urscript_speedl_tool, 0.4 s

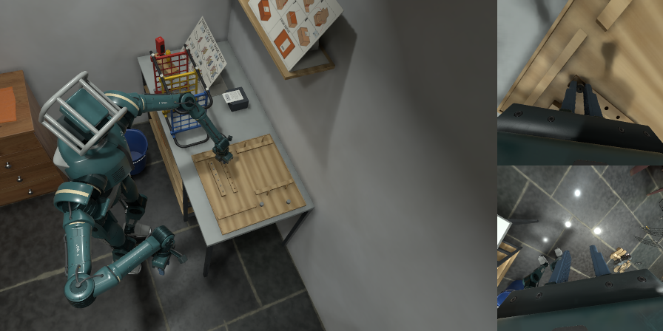R -121 1488 376, -1 96 -27, -28 -26 -93, 36. L 111 1819 1069, 10 99 12, 77 0 -64, 15. Base. Camera 1854, 12 86 50, 99 -14 0

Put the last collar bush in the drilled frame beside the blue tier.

speedl(in_tool([0.000, 0.000, 0.000, 0.00, 0.00, 0.00]), a=5) # right
rq_move(171) # right
speedl(in_tool([0.007, 0.001, -0.045, -0.01, -0.01, 0.01]), a=5) # left
rq_move(255) # left
set_base([0.000, 0.000, 0.000])
